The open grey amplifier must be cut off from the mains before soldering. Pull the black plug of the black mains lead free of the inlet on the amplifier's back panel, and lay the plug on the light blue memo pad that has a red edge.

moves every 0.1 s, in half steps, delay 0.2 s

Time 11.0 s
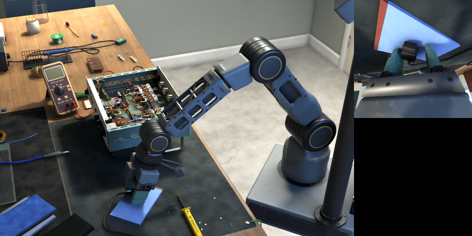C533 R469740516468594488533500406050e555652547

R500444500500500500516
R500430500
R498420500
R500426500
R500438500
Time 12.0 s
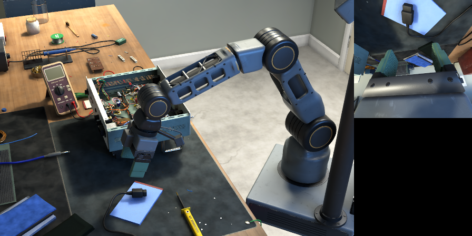C533 R469713516468594488533500406075e562647550

hold
hold
hold
hold
hold
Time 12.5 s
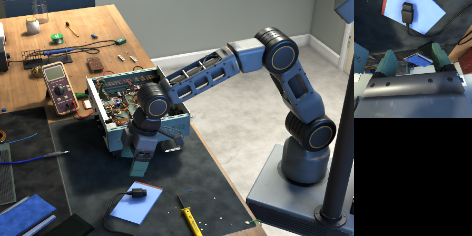C533 R469713516468594488533500406075e562647550

hold
hold
hold
hold
hold
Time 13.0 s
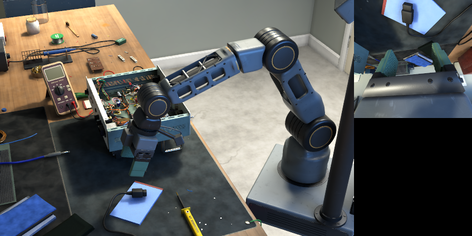C533 R469713516468594488533500406075e562647550

done
